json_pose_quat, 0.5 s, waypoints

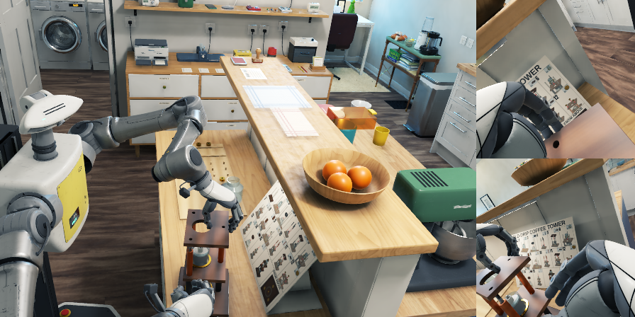R 524 -361 1090, -29 82 -50, 94 33 0, 19, tips 16 33 134, 25 69 135, 6 68 135, -11 69 131. L 593 -120 1092, 0 0 -100, -100 -3 0, 45, tips 13 -19 134, 25 -80 135, 7 -80 135, -11 -80 131. Base. Camera 591 -1080 1888, 3 86 -50, 100 1 8
{"right": {"position": [0.524, -0.361, 1.090], "rotation": [0.410, -0.502, -0.704, -0.290], "gripper": 0.019, "thumb": [0.016, 0.033, 0.134], "index": [0.025, 0.069, 0.135], "middle": [0.006, 0.068, 0.135], "ring": [-0.011, 0.069, 0.131]}, "left": {"position": [0.593, -0.120, 1.092], "rotation": [0.000, -0.719, 0.695, -0.001], "gripper": 0.045, "thumb": [0.013, -0.019, 0.134], "index": [0.025, -0.080, 0.135], "middle": [0.007, -0.080, 0.135], "ring": [-0.011, -0.080, 0.131]}, "base": [0.000, 0.000, 0.000]}

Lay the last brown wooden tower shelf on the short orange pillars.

{"right": {"index": [0.025, 0.068, 0.136]}, "left": {"position": [0.593, -0.119, 1.080], "rotation": [-0.001, -0.718, 0.696, -0.001], "gripper": 0.030, "thumb": [0.015, -0.048, 0.127], "index": [0.024, -0.063, 0.132], "middle": [0.006, -0.071, 0.133], "ring": [-0.011, -0.076, 0.131]}}
